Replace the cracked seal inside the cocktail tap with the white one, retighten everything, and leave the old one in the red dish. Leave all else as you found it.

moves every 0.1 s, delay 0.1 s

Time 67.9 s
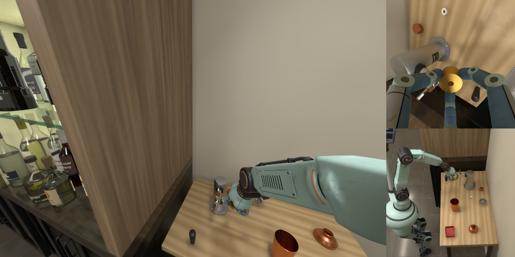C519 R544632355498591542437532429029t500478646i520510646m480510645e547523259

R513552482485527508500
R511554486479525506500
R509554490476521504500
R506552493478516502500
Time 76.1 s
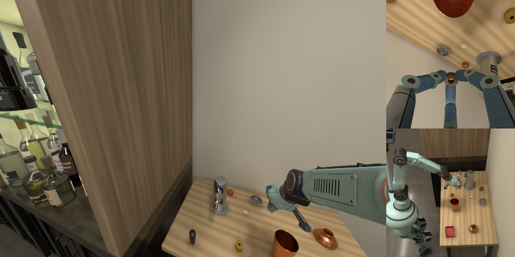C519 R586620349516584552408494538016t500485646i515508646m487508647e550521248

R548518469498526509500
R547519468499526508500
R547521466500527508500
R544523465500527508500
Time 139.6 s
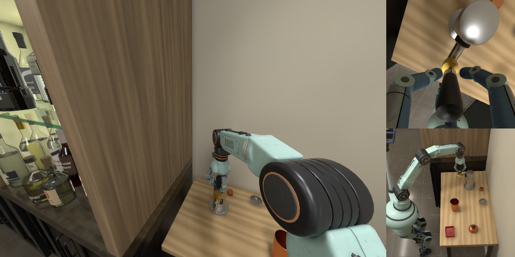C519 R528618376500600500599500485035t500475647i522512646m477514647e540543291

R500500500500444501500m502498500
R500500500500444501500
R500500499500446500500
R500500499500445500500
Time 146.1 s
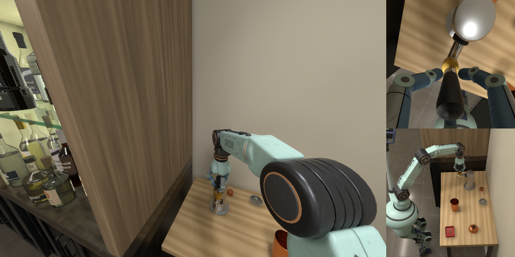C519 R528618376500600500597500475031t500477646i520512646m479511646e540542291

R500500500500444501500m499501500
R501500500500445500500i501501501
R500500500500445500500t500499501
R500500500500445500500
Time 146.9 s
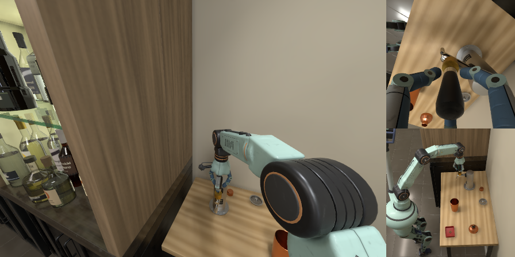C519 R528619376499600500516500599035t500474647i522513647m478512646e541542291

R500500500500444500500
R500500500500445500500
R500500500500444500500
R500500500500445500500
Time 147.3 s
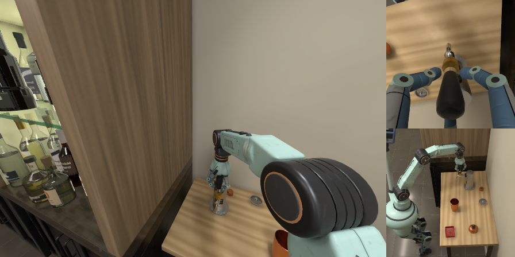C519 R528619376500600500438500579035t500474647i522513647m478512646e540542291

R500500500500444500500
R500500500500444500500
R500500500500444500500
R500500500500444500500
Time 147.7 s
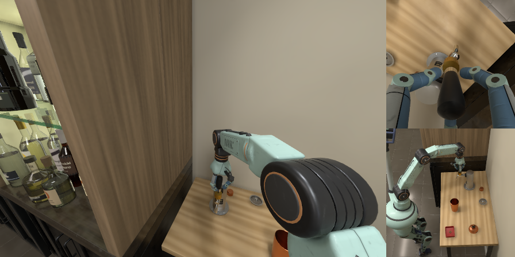C519 R528618376500600500400500506035t500474647i522513647m478512646e540542291

R500500500500445500500
R500500500500444500500t500501500i499499500m501500500
R500500500500445500500t500506498i494496498m506497498
R500500500500446501500t500505500i496497500m504498500
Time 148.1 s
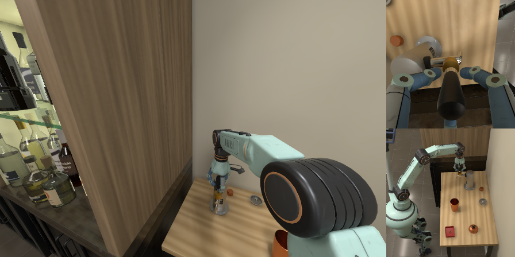C519 R528619376500600500429500430034t500475647i521513647m478512646e540542291

R500500500500449501500t500505500i496497500
R500500500500456500500t500503501i497498501m502499501
R500500500500478500500t500505500i496498500m503498500
R500500500500504500500t500501500i499500500m504498500
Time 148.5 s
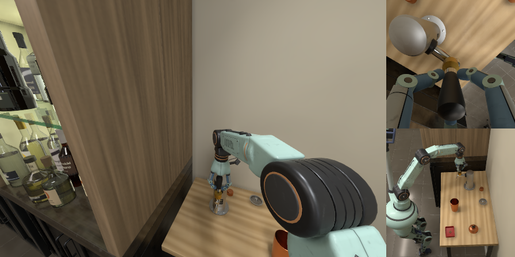C519 R528619376500600500489500401024t500480647i517510647m482510647e540542291

R500500500500529500500t500502499i497498499m501499500
R500500500500546500500t500507496i490494495m508495496
R500500500500554499500t500513494i483491491m514490492
R500500500500556499500t500516493i479490488m518488489
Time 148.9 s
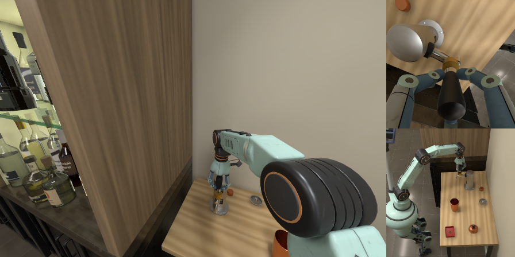C519 R528619375500600500444500417021t500482646i517509647m483510647e540542291

R500500500500556500500t500515493
R500499500500555500500
R499499500500556500500
R499499501500555500500
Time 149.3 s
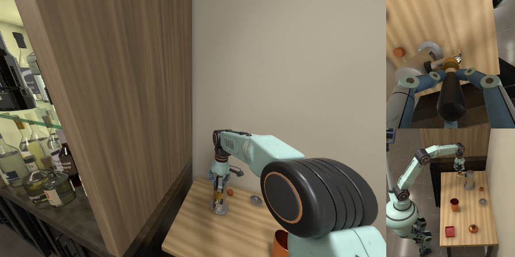C519 R528619375500600500401500487020t500483646i516508647m484510646e540542291

R500499501500555500500
R500499501500556499500
R500499501500555499500
R500499501500555500500
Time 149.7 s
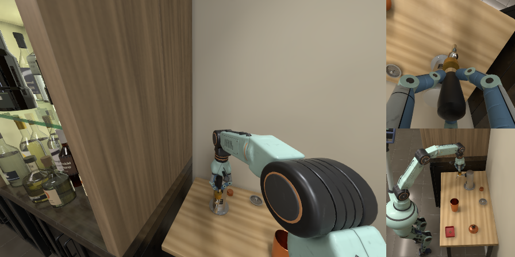C519 R528619375500600500424500564020t500483646i516508647m484510646e540542291

R500499501500555500500i479492488
R500499501500555500500
R500499501501555500500
R500499501501555499500
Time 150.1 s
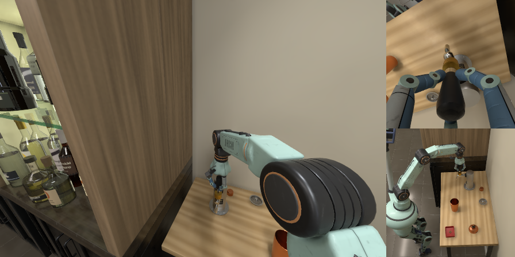C519 R528619375500600500496500600020t500483646i516508646m484510646e541542291

R501499501500556499500
R501499501500555500500
R501499501500556500500
R501499501500555500500
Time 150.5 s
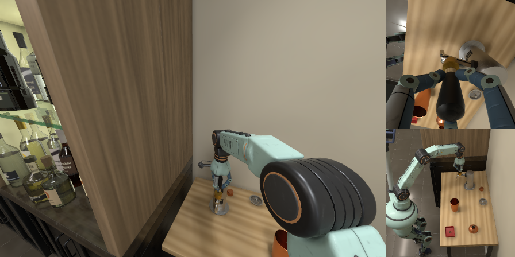C519 R528619375500600500571500570020t500483646i516508646m484509646e540542291

R501499501500556500500i479493489m517488489
R501499500501556499500
R501499500500555499500
R501499500500555500500
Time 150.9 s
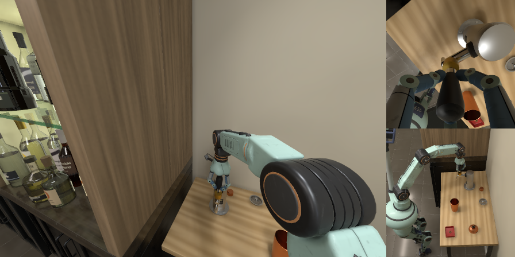C519 R528619375500600500600500494020t500483646i515509646m483509646e540542291

R501499500500555500500
R501499499500554499500
R500499499500552499500
R500499499500545500500
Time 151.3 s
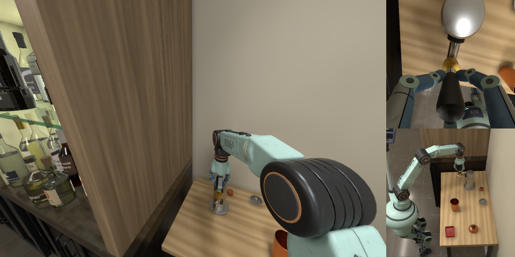C519 R528619376500600500564500423020t500483646i515509646m483509646e540542291

R500499499500527500500i481491489m519489489
hold
hold
R500499500500500500500
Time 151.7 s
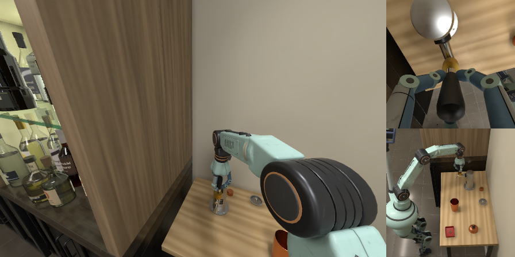C519 R528619375500600500535500406020t500483646i515509646m483509646e540542291

R500499500500499500500t500511495i485493493m514491492
R500499499500495500500t500504499i495498498m505497498
R500499499500487500500t500499500i501500500m499500500
R500500500500470500500t500497500i503501500m498502500
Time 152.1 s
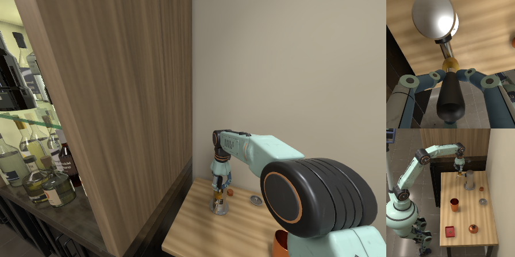C519 R528619375500600500544500410022t500482647i516510647m482509647e540542291

R500500500500453500500t500495500i504502500m496503500
R500500500500446500500
R500500500500446500500t500497500i503502500m499501500
R500500500500444500500
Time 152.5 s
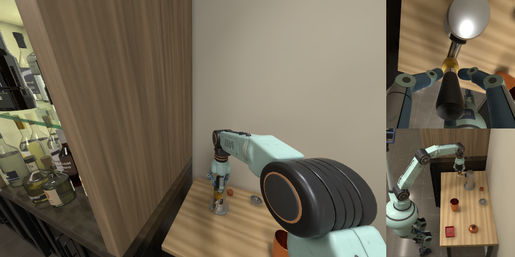C519 R528619376500600500593500465031t500477647i519512647m478512647e540542291

R500500500500445501500t500499500
R500500500500445501500t500499500i501500500m500501500
R500500500500445500500
R500500500500445500500
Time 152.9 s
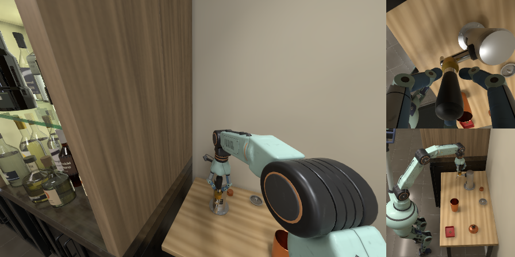C519 R528619376500600500589500546032t500476647i521512647m479512647e540542291

R500500500500445500500
R500500500500444500500
R500500500500445500500
R500500500500445500500
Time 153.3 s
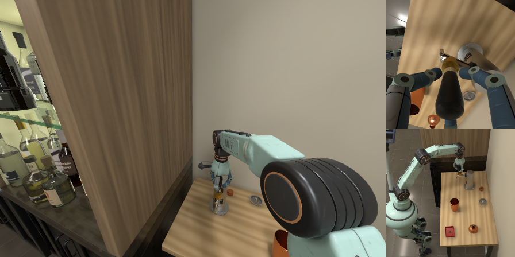C519 R528619376500600500526500597032t500476647i521512647m479512647e540542291

R500500500500445500500
R500500500500445500500
R500500500500444500500
R500500500499445500500
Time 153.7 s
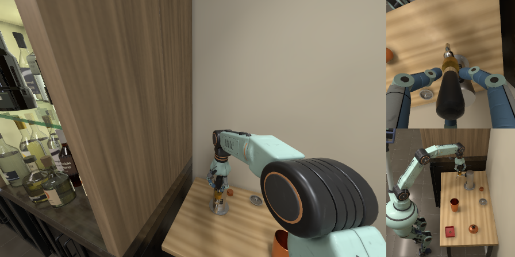C519 R528619376500600501446499584032t500476647i521512647m479512647e540542291

R500500500499445500500
R500500500500444500500
R500500500500444500500
R500500500500444500500
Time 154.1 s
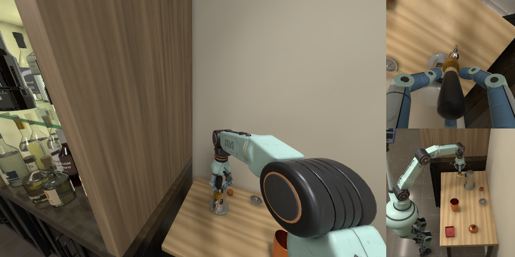C519 R528619376500600500401500516032t500476647i521512647m479512647e540542291

R500500500500445501500
R500500500500446501500
R500500500500446500500t500501500i499499500m501499500
R500500500500444500500t500505499i494496498m506496498
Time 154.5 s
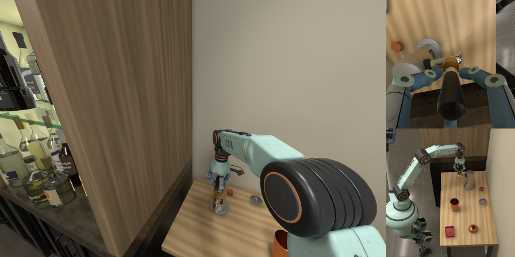C519 R528619376500600500421500439032t500476647i521512647m479512647e540542291

R500500500500444500500t500505500i496498500m504498500
R500500500500449500500t500505500i496498500m504498500
R500500500500456500500t500504501i501501501m499501501
R500500500500479501500t500505500
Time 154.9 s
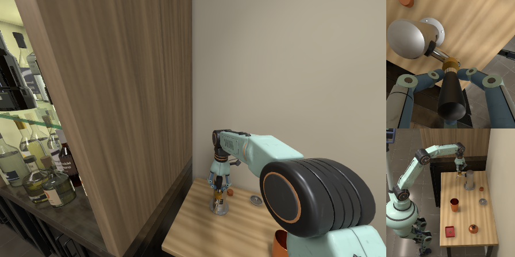C519 R528619376500600500485500401024t500481647i517510647m482510647e540542291

R500500500500504501500t500505498i493496497m507496497
R500500500500529500500t500510495i486491493m514492493
R500500499500546499500t500514492i480488489m520488489
R500500499500554499500i481490489m518489489
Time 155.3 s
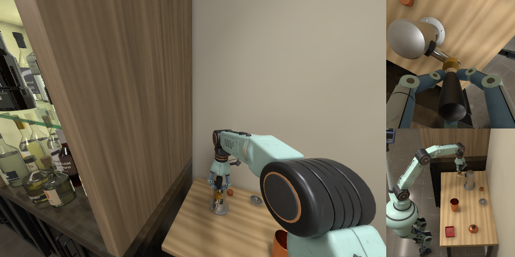C519 R528619376500600500453500412020t500483647i516508646m484510646e540542291

R500499500500556500500i482491490m517489491
R500499500500556500500m516489491
R500499500500555500500
R500499500500555499500
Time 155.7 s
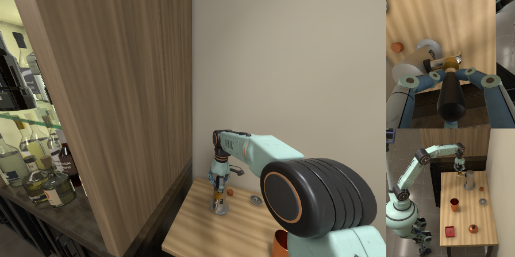C519 R528619375499600500403499476020t500483646i516508646m484510646e541542291

R500499500500555499500
R500499501500555500500i481492490m515488491
R500499501500556500500
R500499501500555500500
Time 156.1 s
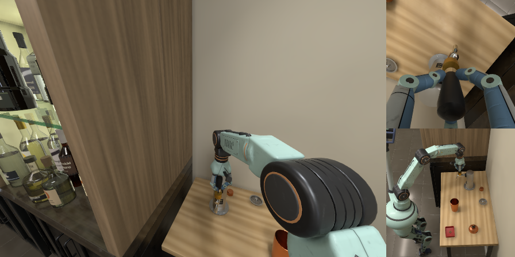C519 R528619375500600500417500556020t500482646i516508646m484510646e540542291

R500499501500555500500
R500499501500555499500
R500499501500556499500
R500499501500555500500
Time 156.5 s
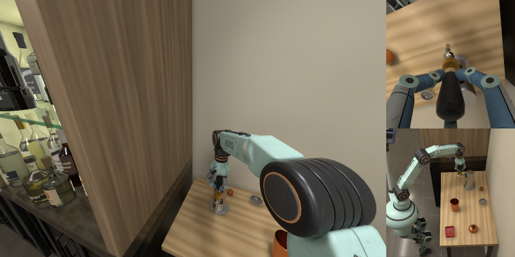C519 R528619375500600500486500599020t500482646i516508646m484509646e540542291

R501499501500555500500
R501499500500555500500i482493490m515488490
R500499500500555499500
R501499500500556499500
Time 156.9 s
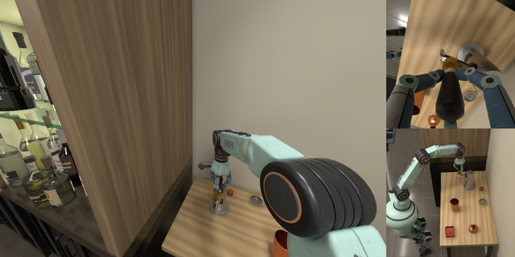C519 R528619375500600500563500577020t500482646i516508646m484509646e540542291

R501499500500556500500
R501499500501555500500
R500499500500554499500
R500499500500555500500
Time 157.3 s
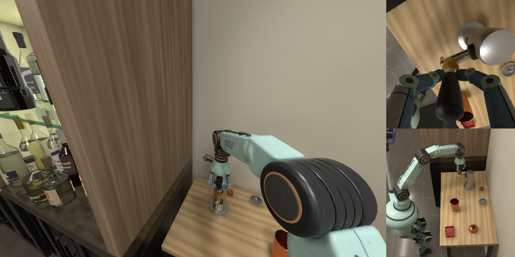C519 R528619376500600500600500505020t500482646i516508646m483508646e540542291

R500499500500556500500
R500499500500556500500
R500499500500554499500
R500499500500552499500
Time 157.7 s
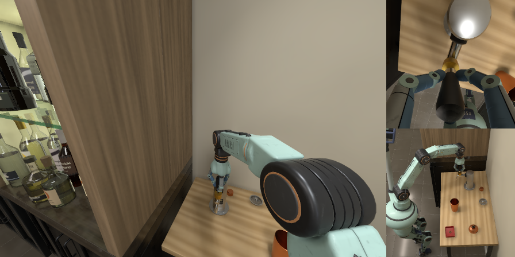C519 R528619376500600500571500429020t500482646i515509646m483508646e540542291

R500499500500544500500i484491491m516488490
R500499500500527500500
R500499500500510500500
hold
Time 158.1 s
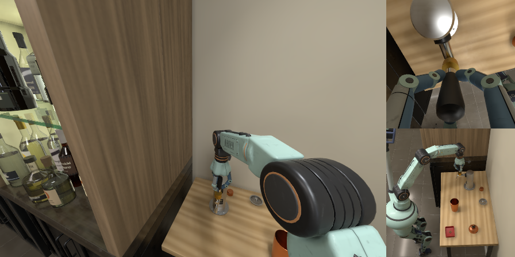C519 R528619376500600500535500406020t500482646i515509646m483508646e540542291

hold
R500499500500495500500t500507497i492495496m508493496
R500499500500487500500t500501500i499500500m501500500
R500499500500470500500t500498500i502501500m498501500
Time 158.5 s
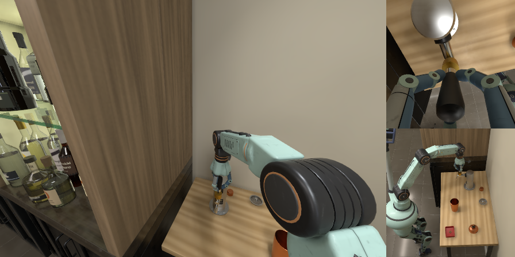C519 R528619376500600500543500410021t500481647i515509646m482508646e540542291

R499500500500454500500t500496500i504501500m497503500
R499500500500447500500t500496499i504501499
R500500500500446500500i503501500m498502500
R501500500500445501500t500498500m499501500
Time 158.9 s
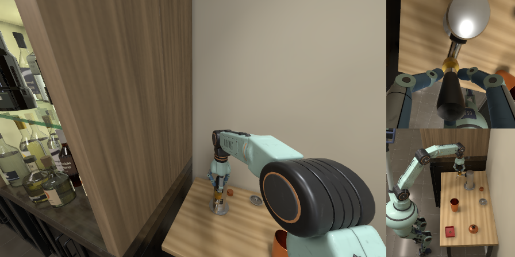C519 R528619376500600500593500463029t500477646i519511646m479510646e540542291

R500500500500446501500m500501500
R500500500500446500500t500499500i501501500m500501500
R500500500500446500500t500499500i502501500m500501500
R500500500500446500500
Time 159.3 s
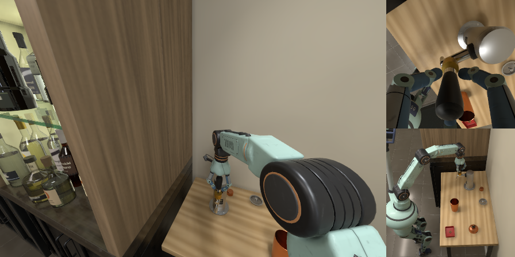C519 R528619376500600500591500542032t500476646i520512646m479511646e540542291

R500500500500446501500
R500500500500446501500
R500500500500446500500
R500500500500446500500
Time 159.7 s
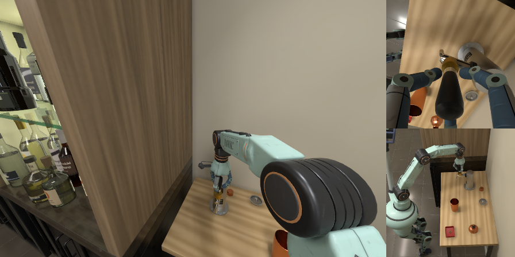C519 R528619376500600500530500595033t500476646i522512646m479512646e540542291

R500500500500447500500
R500500500500446500500
R500500500500446500500
R500500500500446500500
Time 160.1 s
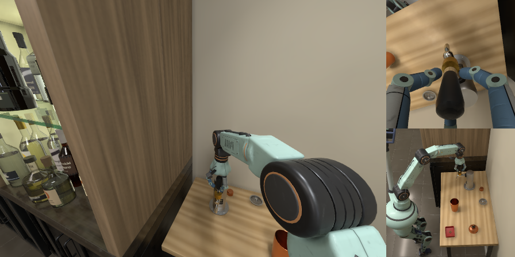C519 R528619376500600500452500588033t500476646i522512646m479512646e540542291

R500500500500446500500
R500500500500445500500
R500500500500446500500i501501500
R500500500500446500500t500507498i491495497m509495497
